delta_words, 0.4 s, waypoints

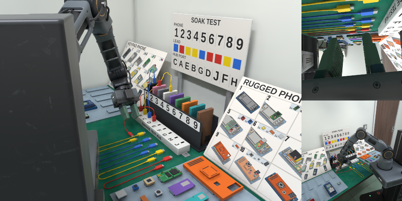R -76 421 829, 32 74 -60, 84 7 53, 32. Base. Camera 1307, 0 39 92, 100 0 0

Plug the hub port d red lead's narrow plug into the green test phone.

R left 8 down 17 away 3 tipnear 13 cw 1 tipright 13 B500500500
